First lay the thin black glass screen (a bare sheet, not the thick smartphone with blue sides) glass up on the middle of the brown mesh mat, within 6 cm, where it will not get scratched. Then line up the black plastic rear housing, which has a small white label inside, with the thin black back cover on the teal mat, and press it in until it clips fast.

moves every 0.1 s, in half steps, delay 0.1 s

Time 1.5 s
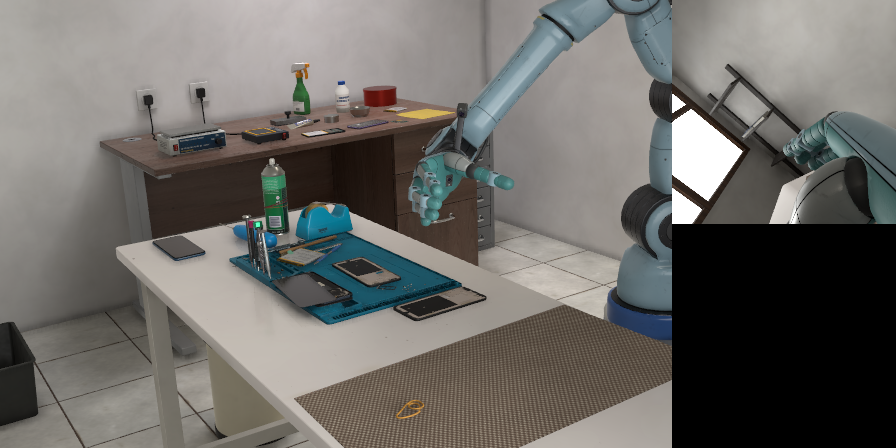C517 R546590585545511412411496454114t518487647i525624648m505625649r485625645l467623622e629518655

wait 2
Ri501500500r500488501l500497501
Ri502500500m502500500r500451492l502474508
Ri503500500r502431465l507437495
Rm502500500r503444438l509430461
Rr503476446l506457446
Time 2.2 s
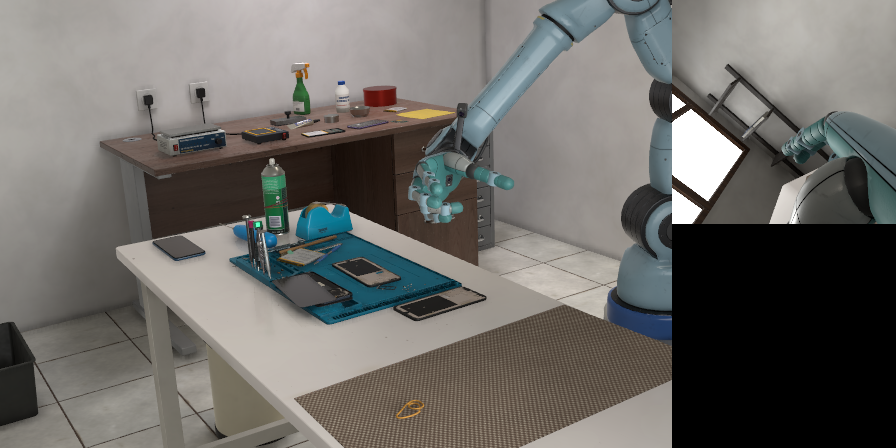C517 R546590585545511412411496454114t518487647i528624649m507625649r486560620l471571625e629518656

Rl501490460
R500500500r500500493l500501485
Ri500499500l500502493
R495498508503502502500t500503501i500494501m500496500
R489498521509504508500t500507501i500491501m500493500
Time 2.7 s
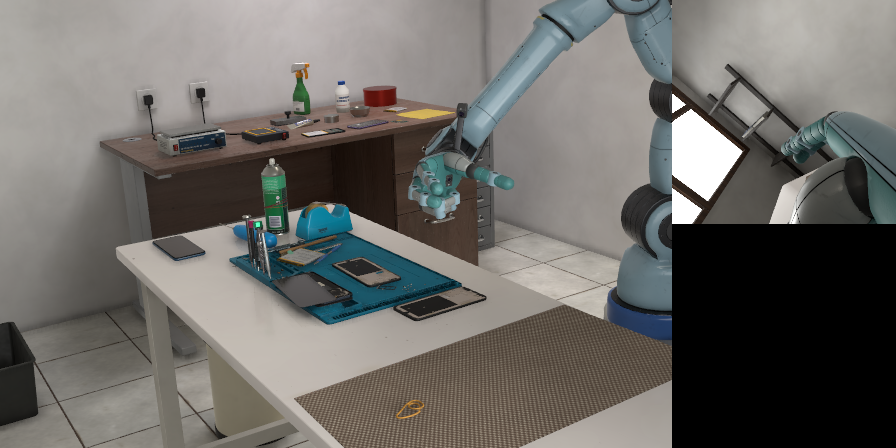C517 R546590585545512412411496454114t518488647i528621649m507624649r488548579l474547571e629518656

R477496540517506514500t500510501i500490500m500490500
R467496557526508522500t500510500i500490500m500490500
R460496569531510525500t500509500i500497500m500495500
R456498574535512527500t500504500i500497500m500495500
R454502575535512527500i500499500m500499500r500500499
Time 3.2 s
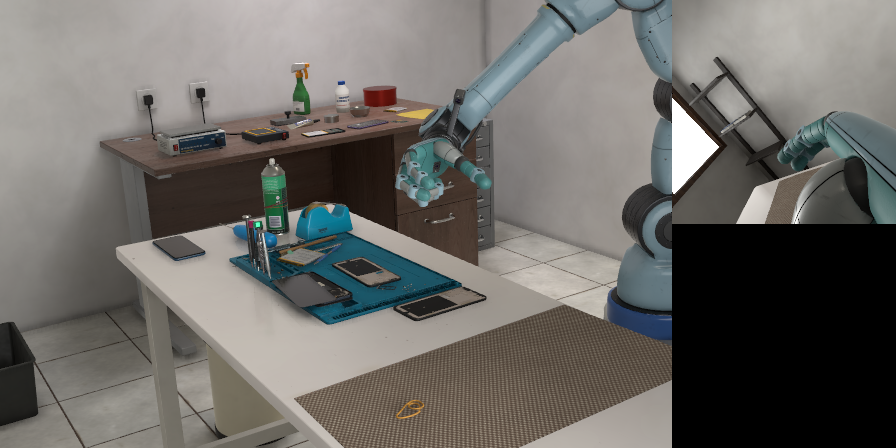C517 R539591597536534413409491459090t518502648i528609649m507611649r488548579l474547571e634516658

R456506574536512528500t500511501i500494500m500494500r500500498l501500499
R456510574536512528500t500501500i500499500m500498500r500500499l501500500
R456512574535512530500t500506500i500497500m500496500
R456516574535512527500t500496499i500502500m500501500r500500501
R458520573535512527500
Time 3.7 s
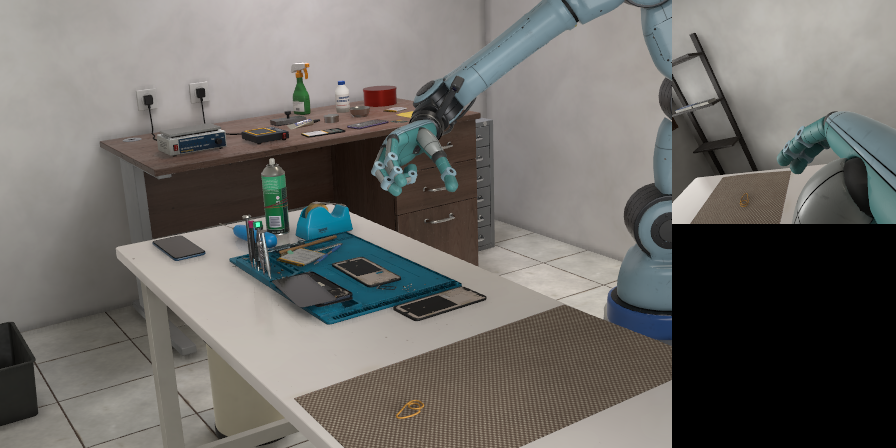C517 R529594612521559422409483463080t518508649i528605649m507607649r488548578l475547570e637516658

R458522573536512528500
R457526570536512528500
R459530571536514528500
R457532570535514530500
R459536571535512530500
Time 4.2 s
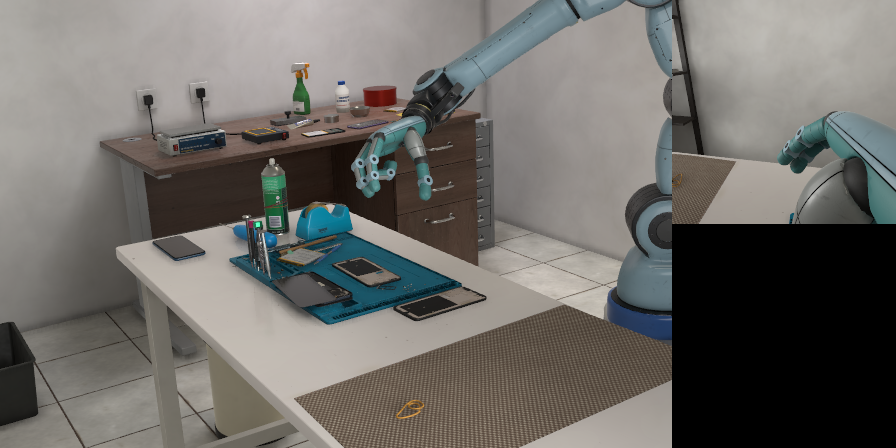C517 R518601630498581441410472466086t518504648i528607649m507608649r488548579l475547571e640516659

R456540571536512528500
R457544570535512527500
R457548570535514527500
R459552571536514528500
R459556571536514528500
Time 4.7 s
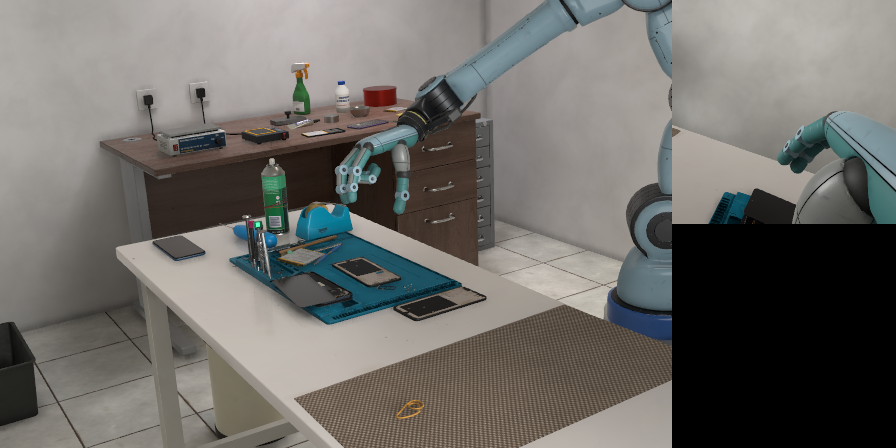C517 R508610647476590464414463465086t518504648i528607649m507608649r488548579l475547571e638518660

R462552561533512526500
R470546550526510522500
R481532533517506514500
R489516517510504507500
hold
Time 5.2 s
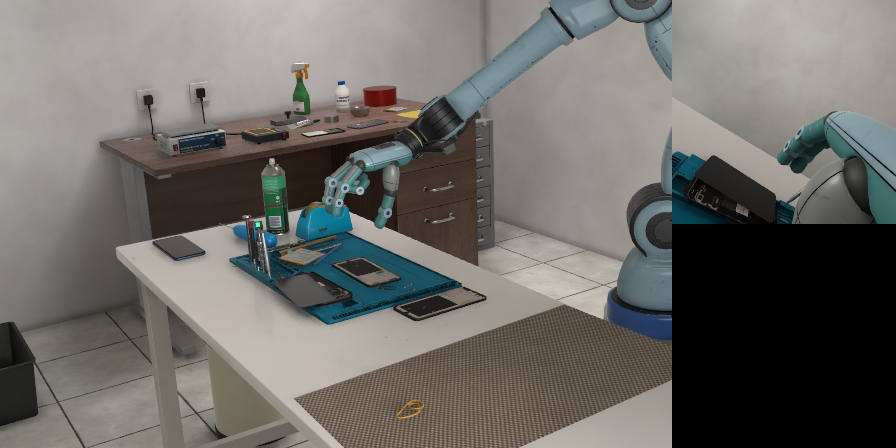C517 R501619658462591481417458464086t518504648i528607649m507608649r488548579l475547571e636522660

hold
hold
R482510488503500495500
R461520472506500487500
R432536454512500474500
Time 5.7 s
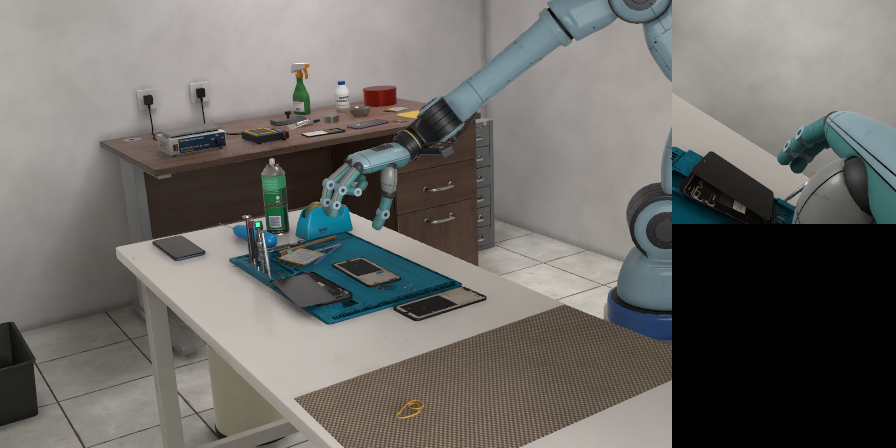C517 R500620657463591484416459463086t518504648i528607649m507608649r488548579l475547571e635522660

R413544439515502467500e388498496
R402550434517502463500e373508489
R404548435516502465500e372518484
R408550440516502468500e373524479
R414558442515502469500
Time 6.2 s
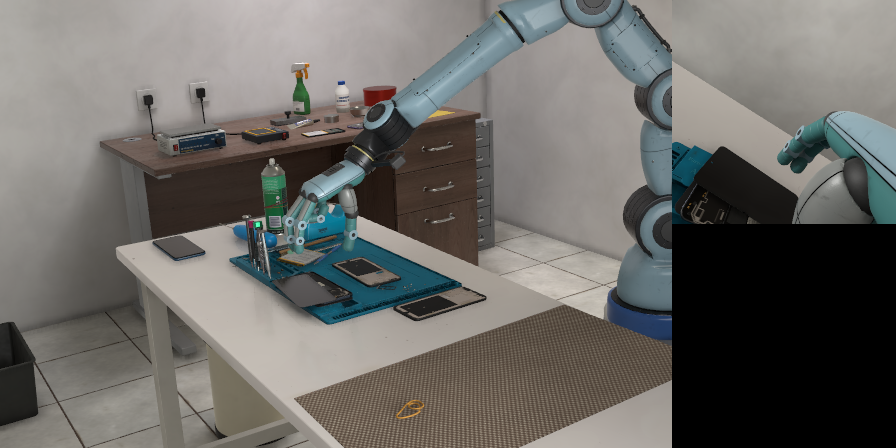C517 R482630645487599494409486461086t518504648i528607649m507608649r488548579l475547571e612523660

R434566455511502476500
R461570472
R485560490
R497542498
R502522501
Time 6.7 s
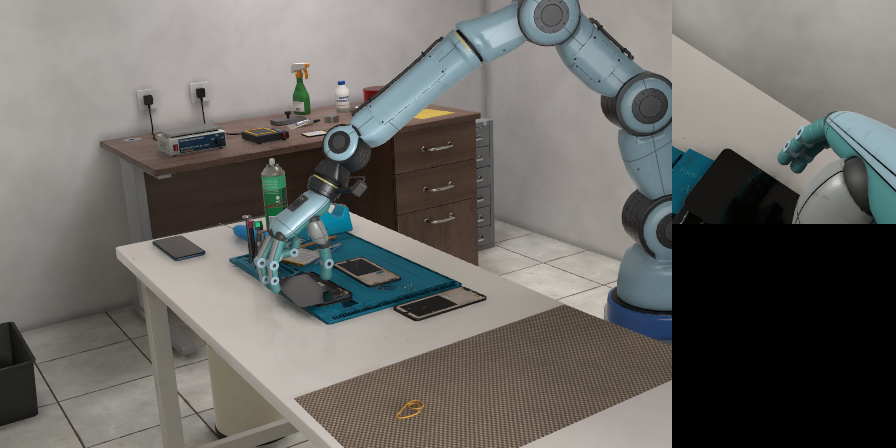C517 R472643638500600500408500461086t518504648i528607649m507608649r488548579l475547571e592529656

hold
R502504501
hold
R500500500
hold
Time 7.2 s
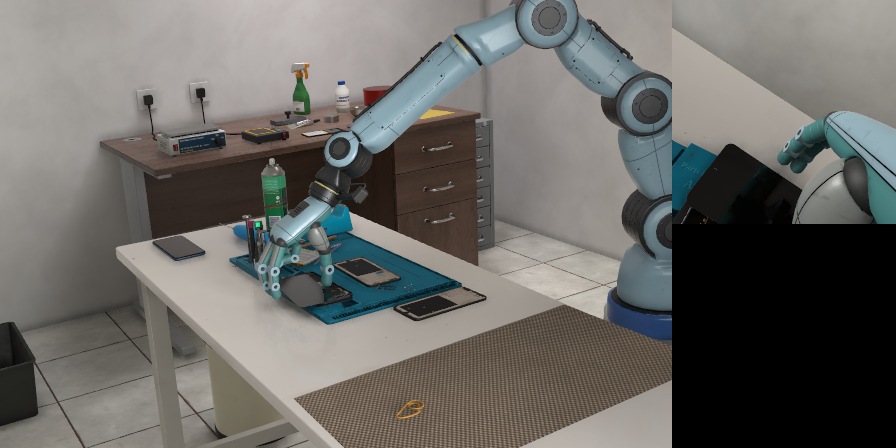C517 R472645638500600500408500461086t518504648i528607649m507608649r488548579l475547571e591530656

Rt500503500i500499500m500498500
Rt500506500i500496500m500495500
Rt500506500
Rt500505500i500496500m500495500
Rt500505500i500496500m500495500
Rt500505500i500496500m501495500
Rt500504500i500496500m501495500
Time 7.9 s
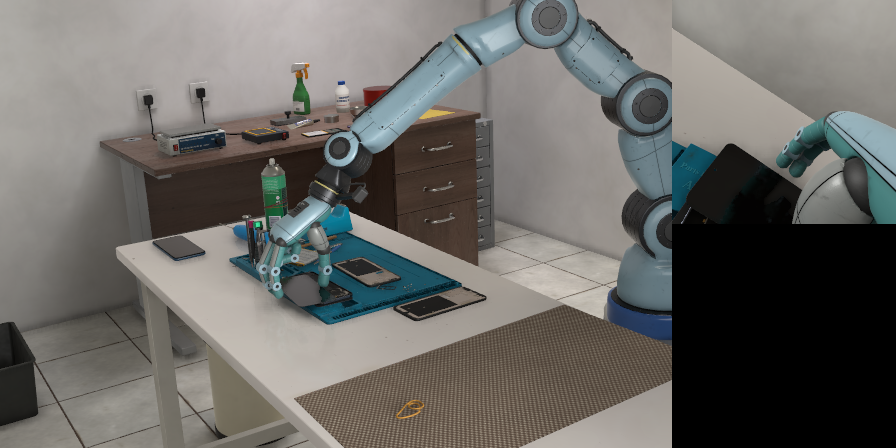C517 R472645638500600500408500461071t518512648i528601649m507600649r488548579l475547571e591530656

Rt500504500i500496500m500495500
Rt500504500i500495500m500495500
Rt500504500i500495500m500495500
Rt500504500i500495500m500495500
Rt500499500i500495500m499500500
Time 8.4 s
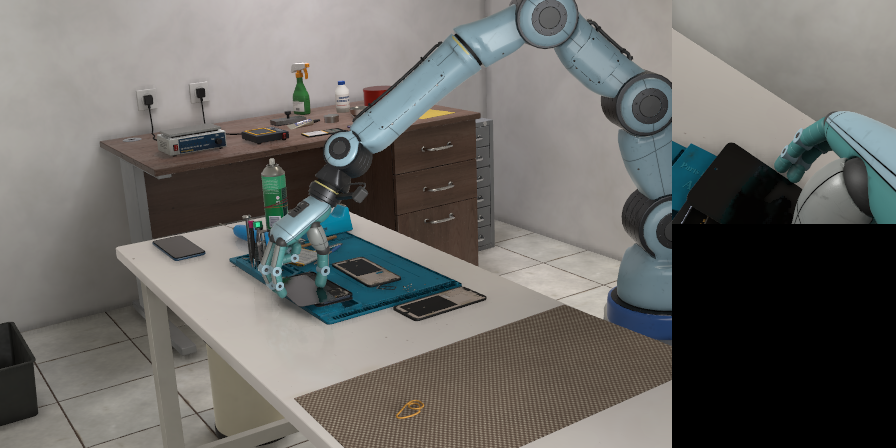C517 R472645638500600500408500461059t518517648i528594649m508593649r488548579l475547571e591530656

Ri500495500m500501500
Ri500494500m500502500
Ri500494500
Ri500494500
Rt500503500i500498500m500499500
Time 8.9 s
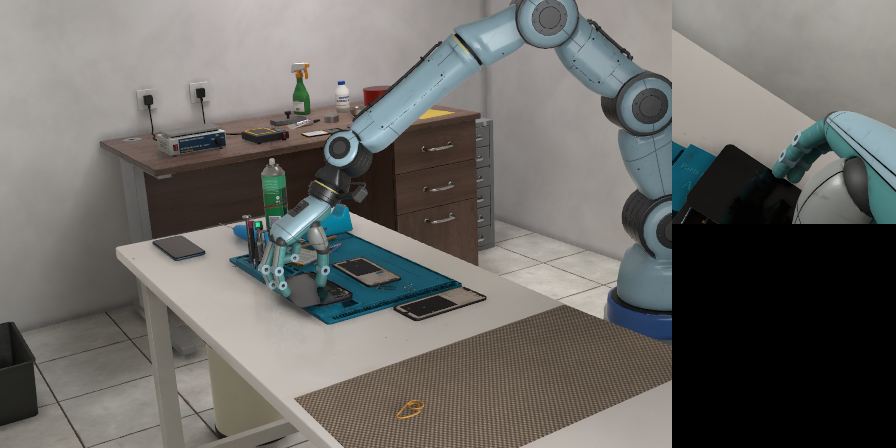C517 R472645638500600500408500461057t518515648i528587650m507593649r488548579l475547571e591530656

Rt500508500i500497499m500496499r500500498l500500499
Rt500512499i499495499m500495499r500500496l500500497
Rt501513499m500495499l501500497
Ri499494499r500500496l501501497
R500500500r500500497l501501497
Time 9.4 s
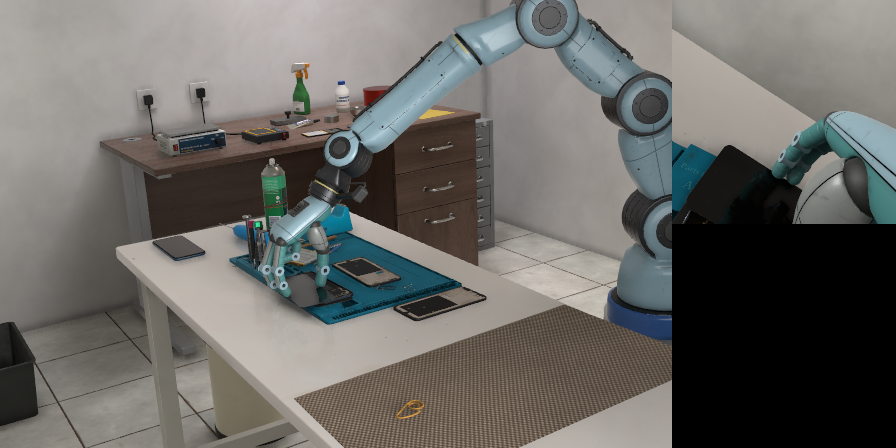C517 R472645638500600500408500461055t517516648i528587650m507591649r488547575l475547568e591530656

R500498500r500500497l500500497
R500496500r500501497l500500497
R500494500
R500490500r500501497l500501497
R500484500
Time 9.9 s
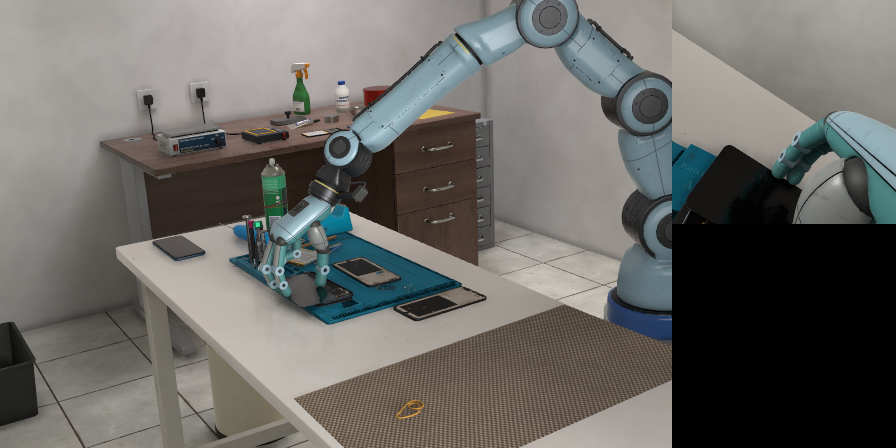C517 R472645638500600500408500461055t517517648i528587650m507591649r488548570l475548563e591530656

R500468500r500501497l500501498
R500456500
R500462500
Rr499502499l500501500
hold
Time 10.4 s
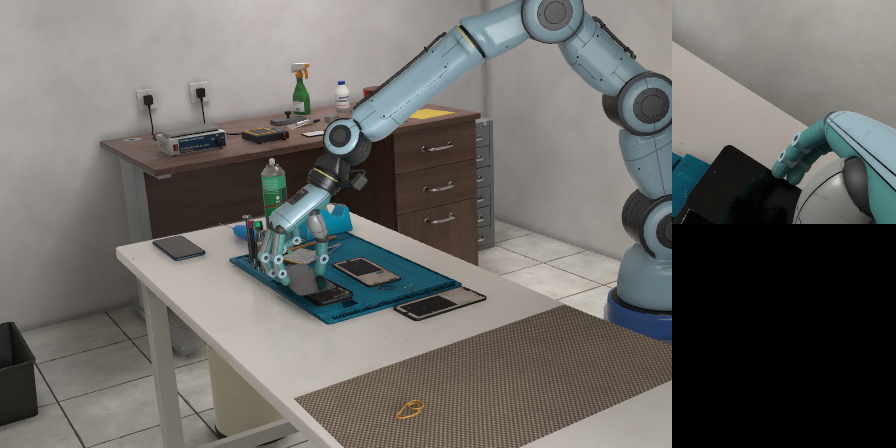C517 R472638638500600500408500461055t517517648i528587650m507591649r488549567l474549561e594528656

hold
R515492484497496505500
R532486466493492510500
R553478444490488520500
R567472429486484525500
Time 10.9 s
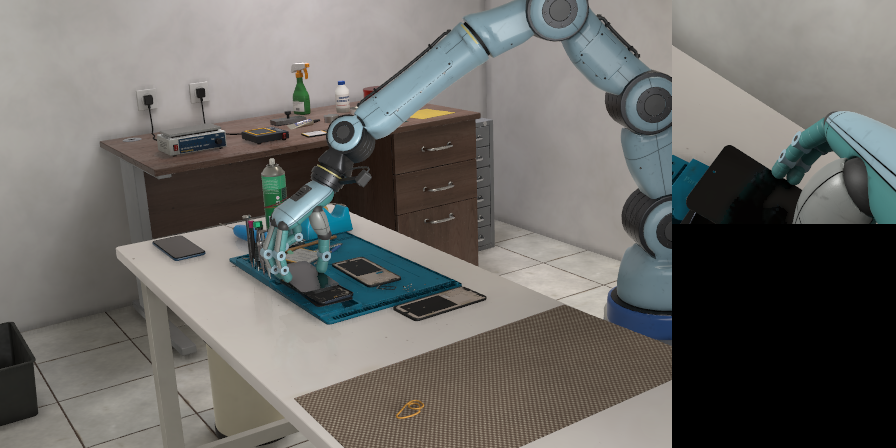C517 R475637635496600497409495459055t517517648i528587650m507591649r488551567l474550561e599526655

R577468419484482528500e598496492
R579468415481480528500e601508494
R583470413481480528500
R585470410481478528500
R587472406484478525500
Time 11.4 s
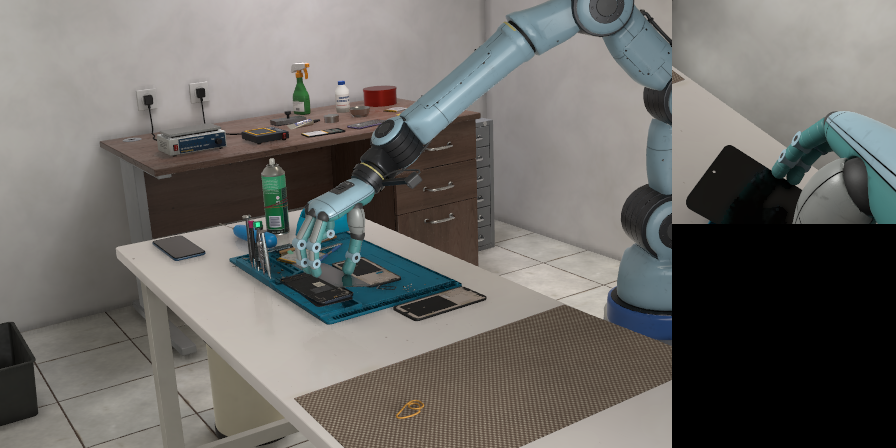C517 R491630616477596484419472448055t517517648i528587650m507591649r488551567l474550561e622528654

R587478404487476520500
R586484401490476512500
R585490398493476507500
R587496396496476502500
R587500396501476498500e527490496
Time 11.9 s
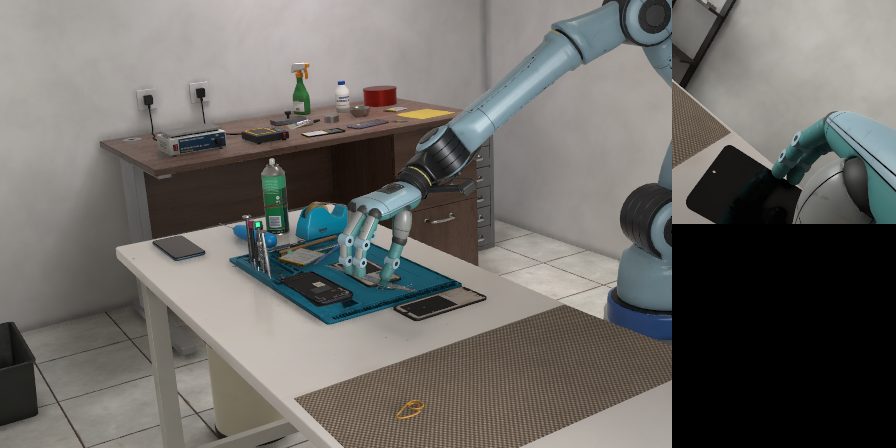C517 R509626594469591473433459439055t517517648i528587650m507591649r488551567l474550561e637533654

R585506398505476496500
R584512397508476491500
R582520396515476488500
R579526397520476484500
R579534397525476483500
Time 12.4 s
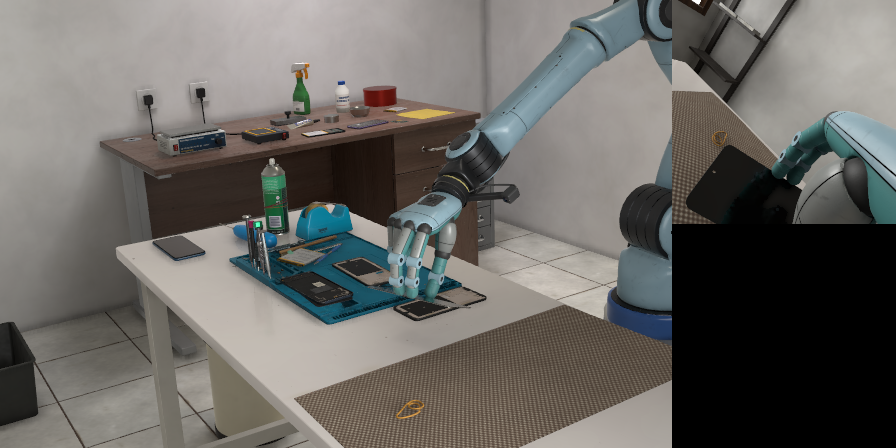C517 R527628572478594474443466425055t517517648i528587650m507591649r488551567l474550561e638528651

R579538397528476480500
R578540395529478481500
R577540397530478479500
R567546408526480481500
R554556428521484485500
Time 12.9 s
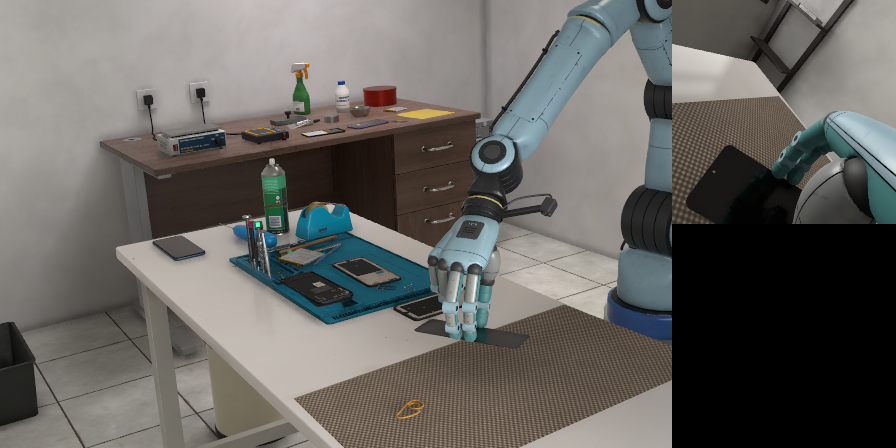C517 R545637551494600492453491412055t517517648i528587650m507591649r488551567l474550561e627519638

R534560455513490492500
R517556478506494494500
R505542492
R501528498
R500514500
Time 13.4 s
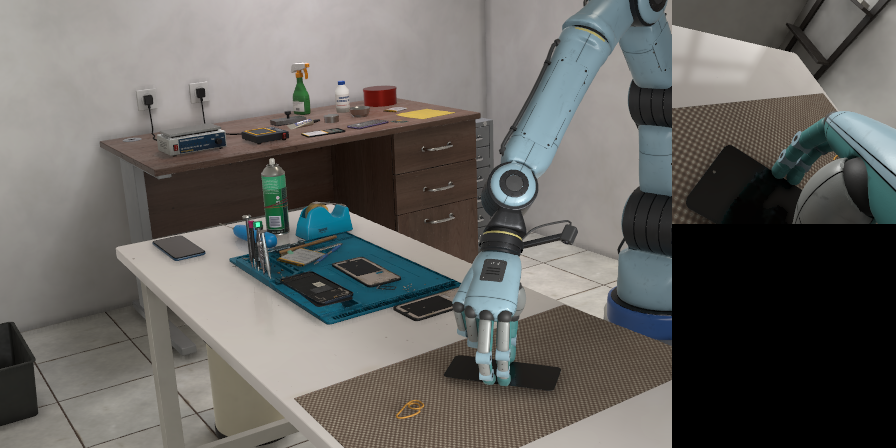C517 R551648543500600500459501409055t517517648i528587650m507591649r488551567l474550561e621522630

hold
hold
hold
R500500500t501509499i500497499m500499499r500500501l501499501
Rt501500500i500507500m500507500r500499505l500499502
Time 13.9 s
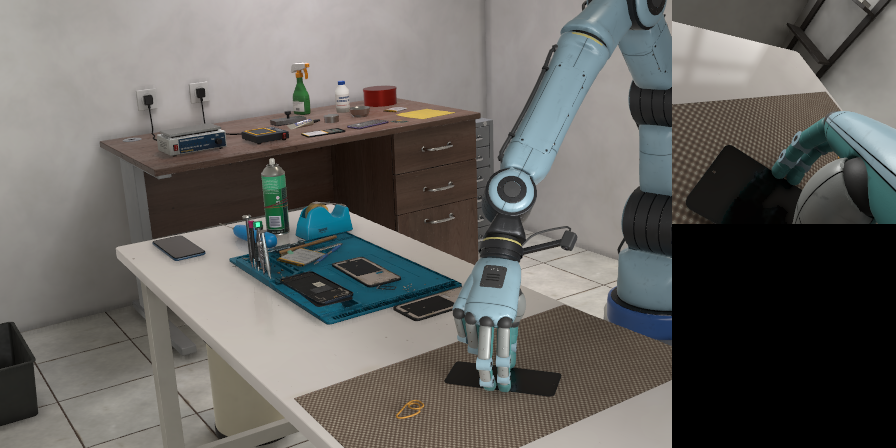C517 R551649543500600500459500409055t517517648i528587650m507591649r488551567l474550561e621523630

R500498500t501490500i500517500m500514500r501496506l501497507
Rt501486500i500519500m500515501r500499505l501498505
Rt500488500i500514499r500500503
R500496500t500495500i500505499m500504500r500500502l500500502
R500488500i500501500r500500502
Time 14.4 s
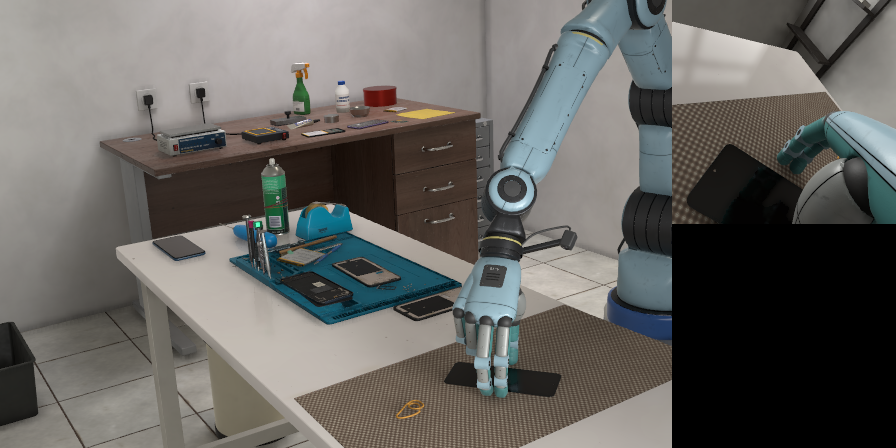C517 R551649543500600500459500409086t518504648i528608649m508607649r488548574l474547567e621522630

R500476500r500500502l500500502
R502460501r500500502l500500502
R498444506499502502500r500500503
R488430530492504505500l501500501
R473424559486508507500
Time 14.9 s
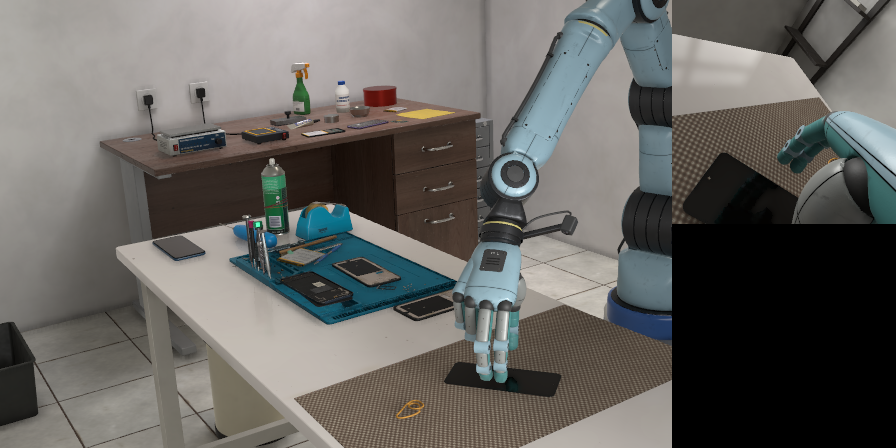C517 R550640545499600499458499409087t518504648i528608649m508608649r488548578l474547570e625519634

R462432588480512513500
R456444605476516515500e563500579
R452452614473518516500l500499501
R449456619472518517500
R447458618472518517500
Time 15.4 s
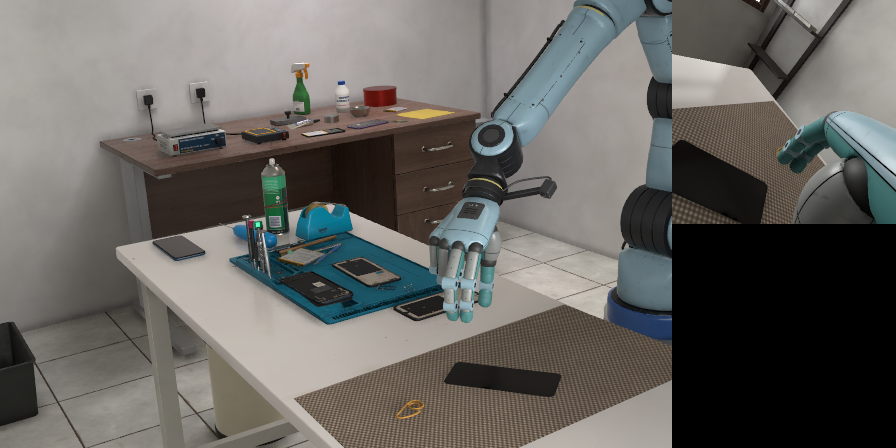C517 R540627565488597481449478417087t518504648i528608649m508608649r488548578l475546571e638520650

R447462618475518517500
R446468620481518514500
R446476620485518512500
R443484620490520508500e513506509
R443492620495520504500
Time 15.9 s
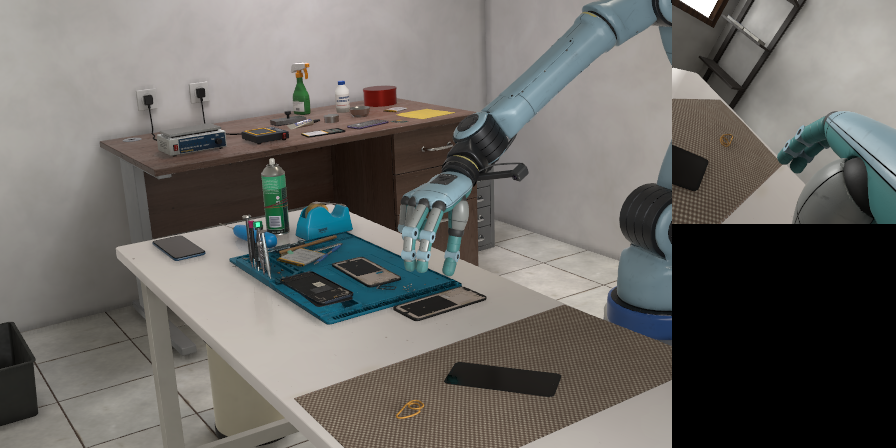C517 R528620591475592469442460429087t518504648i528608649m508608649r488548578l475546571e647525656

R443498620499520502500
R442500618501518503500
R442502618502518501500
R442502618502520501500
R443502620500520500500
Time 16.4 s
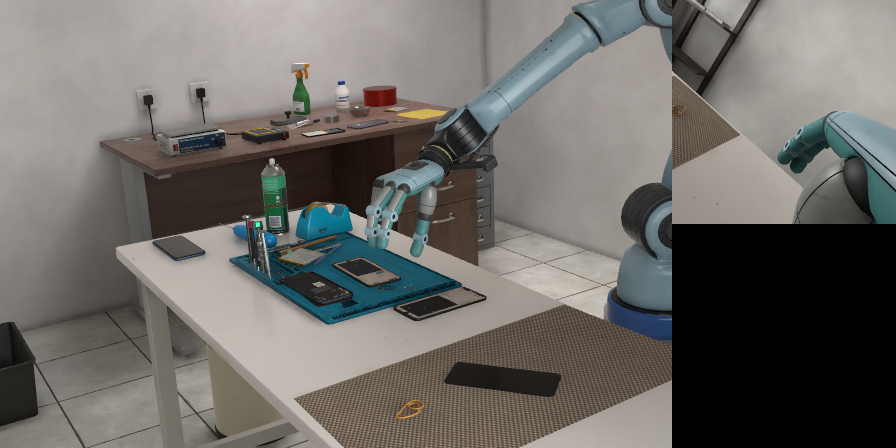C517 R516620617470591471434458438087t518504648i528608649m508608649r488548578l475546571e644525657

R443500620500520500500
R441502619500520500500
R442500618502520501500
R442502618502520501500
R444500616501518503500
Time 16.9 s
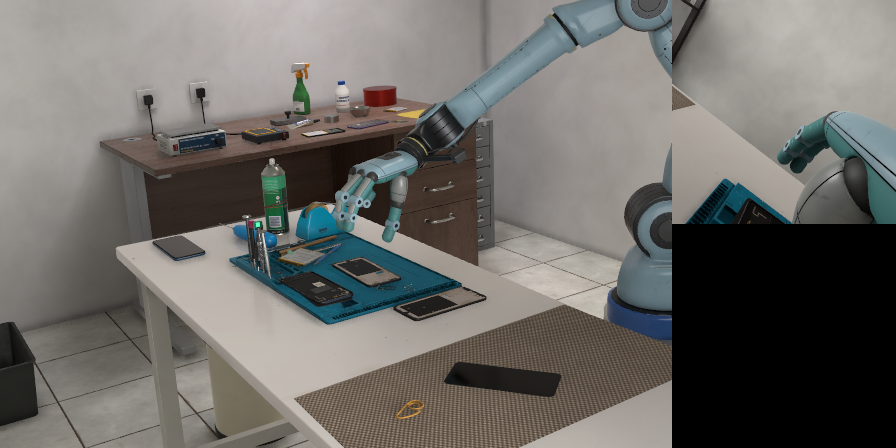C517 R503620643465590475426457448087t518504648i528608649m508608649r488548578l475546571e636526659

R450500599501516503500
R463500576502512501500
R478500545
R489500521
R496500507500502500500
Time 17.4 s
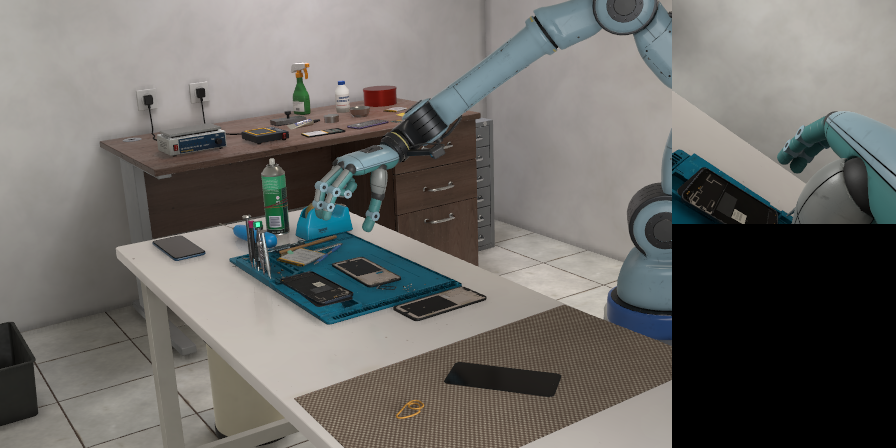C517 R496620658463590478422457454087t518504648i528608649m508608649r488548578l475546571e629527663

hold
hold
hold
R490508489504500493500
R475518479509500487500
R456532464515498477500
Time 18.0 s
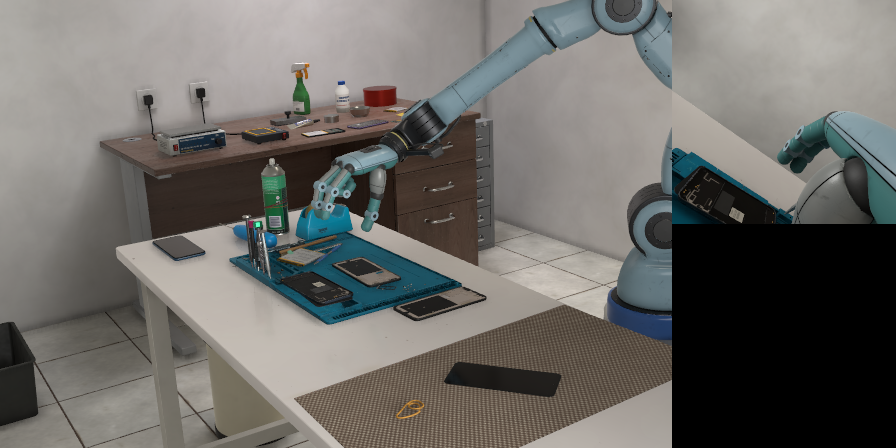C517 R495620658464591479421458455087t518504648i528608649m508608649r488548578l475546571e629527663

R446544455520498470500
R437550447523498465500
R435554446524498463500
R437560450521498464500
R445566457520498470500
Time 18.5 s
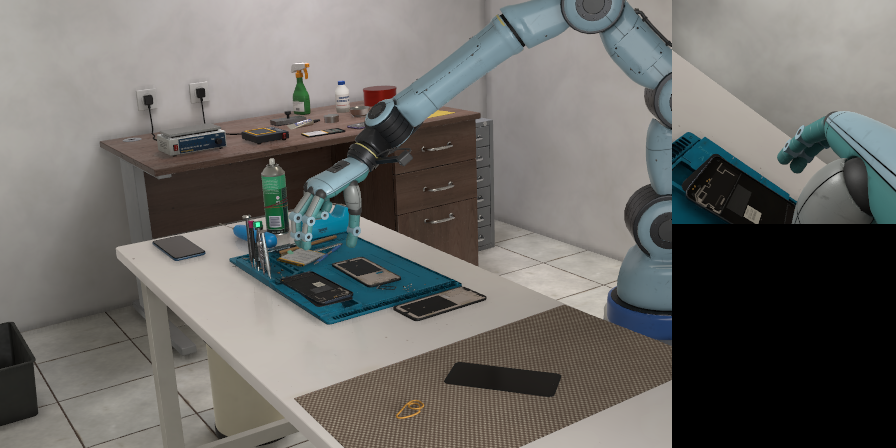C517 R484631648488599493415486449087t518504648i528608649m508608649r488548578l475546571e606526661

R464568472513500480500
R483566486
R495550497
R500532500
R503516499
